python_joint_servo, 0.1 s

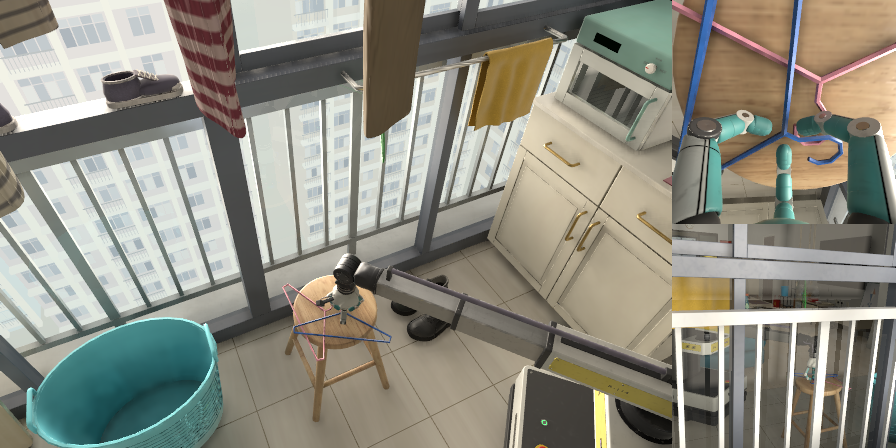R joints 6 210 211 -1 -87 69, 918 -94 455, 5 -2 -100, 26 -96 3, 31, tips 0 -23 132, 20 12 133, -20 12 133. Torso joints 221. Camera 640 721 1768, 24 -65 -72, -94 -35 0
arm.servo_j([0.105, 0.210, 0.211, -0.012, -1.524, 1.198])
arm.gripper.move(0.031)
arm.move_thumb(0.000, -0.023, 0.132)
arm.move_index(0.020, 0.012, 0.133)
arm.move_middle(-0.020, 0.012, 0.133)
torso.move(0.221)

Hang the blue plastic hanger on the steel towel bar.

arm.gripper.move(0.021)
arm.move_thumb(0.000, -0.018, 0.132)
arm.move_index(0.016, 0.009, 0.133)
arm.move_middle(-0.017, 0.010, 0.133)
